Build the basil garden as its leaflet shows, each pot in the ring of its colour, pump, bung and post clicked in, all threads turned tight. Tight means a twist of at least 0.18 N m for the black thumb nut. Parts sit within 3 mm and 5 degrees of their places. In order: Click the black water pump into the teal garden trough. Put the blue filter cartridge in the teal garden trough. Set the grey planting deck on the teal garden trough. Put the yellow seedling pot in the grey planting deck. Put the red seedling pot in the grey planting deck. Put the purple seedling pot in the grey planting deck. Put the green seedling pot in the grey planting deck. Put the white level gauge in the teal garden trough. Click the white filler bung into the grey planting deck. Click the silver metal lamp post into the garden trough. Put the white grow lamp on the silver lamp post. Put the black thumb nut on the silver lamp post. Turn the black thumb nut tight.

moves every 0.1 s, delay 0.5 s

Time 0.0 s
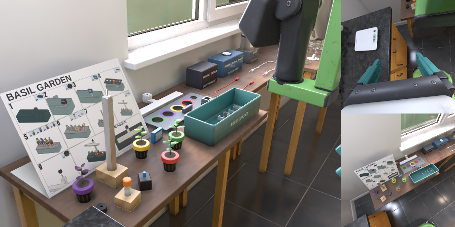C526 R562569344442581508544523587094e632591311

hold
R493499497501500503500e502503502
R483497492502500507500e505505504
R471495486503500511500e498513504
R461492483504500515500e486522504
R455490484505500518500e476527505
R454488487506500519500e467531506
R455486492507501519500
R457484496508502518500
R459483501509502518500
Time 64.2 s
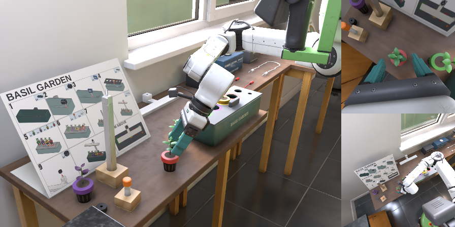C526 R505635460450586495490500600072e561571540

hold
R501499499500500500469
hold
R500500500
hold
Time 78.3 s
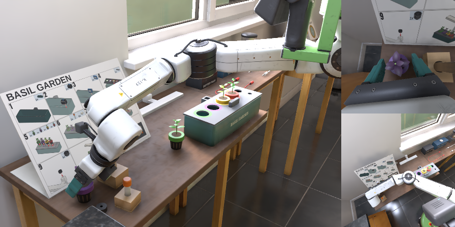C526 R445642425448582523541500591072e523570475

hold
hold
hold
R502488499
R504476499500501500500
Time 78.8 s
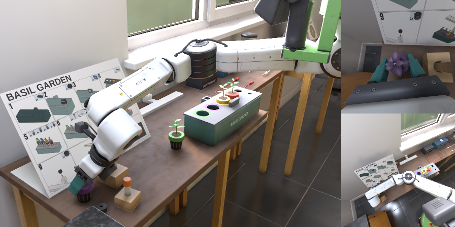C526 R445642425448582524541500591053e523570475

R513466496500504500500
R522463493500507500500
R531460492500509500500
R537460496500510500500
R540463508500509500500
R540467522500508499500
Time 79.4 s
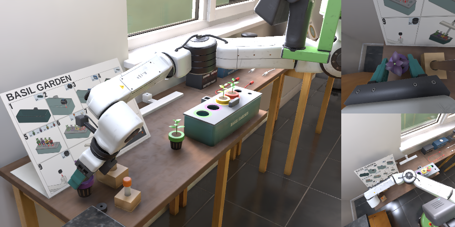C526 R447634424448582525543500590052e522565476

R539473534500509499500
R537476539500511499500
R536479543500514499500
R535481545501515499500e516473531
R534483546501515499500e519471532
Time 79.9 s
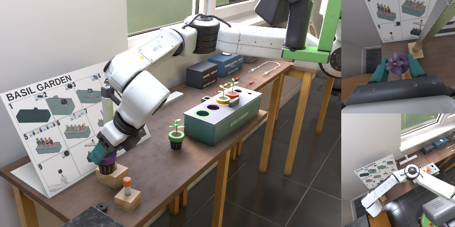C526 R466614426452582532556501583052e524552483

R533484547500515499500
R532485549500514500500
R532485549500513500500
R531486549500512499500
R531487549500512499500
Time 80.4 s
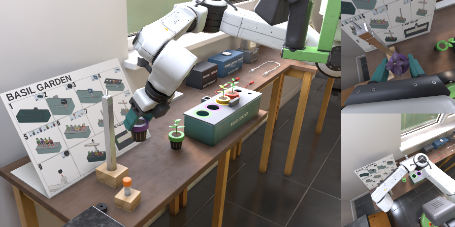C526 R484603448461582542573500568052e532540501

R531487549501512500500
R531487549501512500500
R531489549500512499500
R532490549500513499500
R532491549500514500500
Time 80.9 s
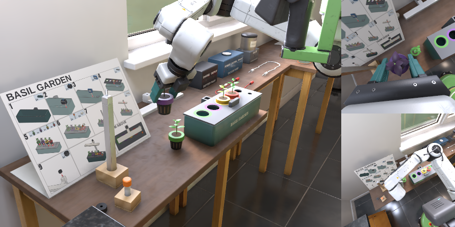C526 R501596474471582549587501550052e546534521

R532492548500515500500
R533494548500515500500
R534498547501515499500
R534505545501512499500
R533514540500509500500e545511519
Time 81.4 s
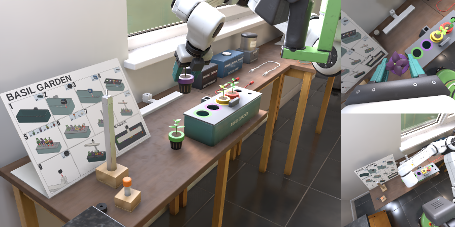C526 R515591497482582554595500531052e563530535

R529529526500509500500e528510512
R523543511500510500500e507509505
R516545502500508500500e493515502
R511540500500506500500e490521504
R506532499
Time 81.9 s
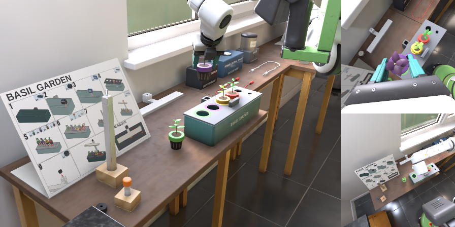C526 R535592524497582557600500506052e592530550

R502524499
R501513499
R500504499
hold
R500500500500501500500
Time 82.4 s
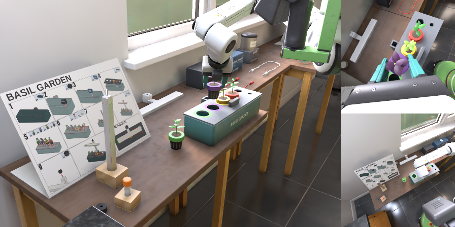C526 R543613527504582557600500493052e591538552

hold
hold
hold
R501505500
R501511500
R501514500
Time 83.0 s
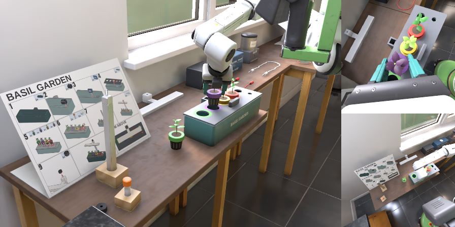C526 R543617527504582557600500492052e590541553

R500513500
R500513500
R500513500
R501513500
R500512500
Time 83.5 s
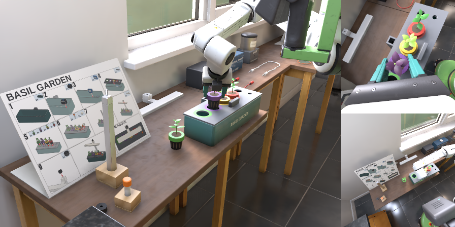C526 R543621527504582557600500492052e589543553

R500507500
R500502500
hold
hold
R500500500500500500511
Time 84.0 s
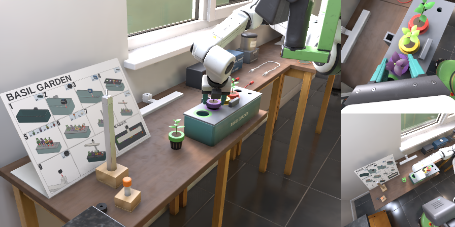C526 R543628527504582557600500492052e588548553

hold
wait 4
R500494497
R500484493e496485496
R499474490e493470492
R499469487e493466490
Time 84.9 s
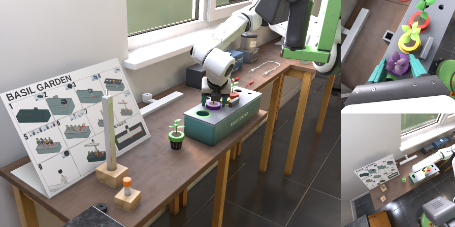C526 R543628527504582557600500492063e588549553

R496468484500498500500e493472490
R493471481499496500500
R486480476499492499509
R477492470498487499500
R473502467498483499500
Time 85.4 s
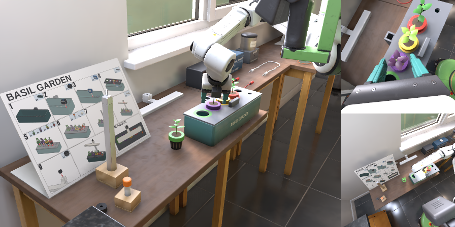C526 R543622524504582557600500492063e586543552

R474508470498482500500
R476512471498482500500
R476514471498482499500
R475515470497482499500
R474517469497482500500
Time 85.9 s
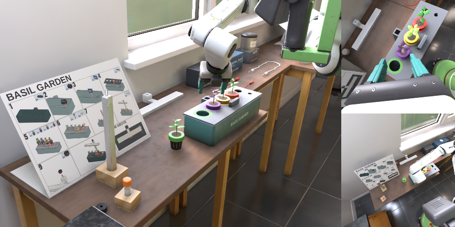C526 R537611512498583556600499504064e578534546

R476518471498483500500
R478518475498483500500
R482519484498487500500
R487519494
R492515500
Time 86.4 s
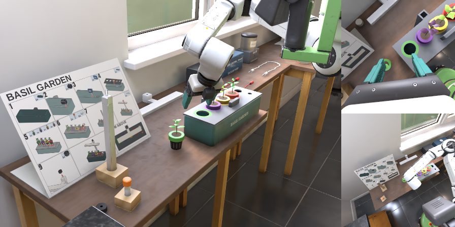C526 R522618495480585548592499540072e561540538

R496507501
hold
hold
hold
hold
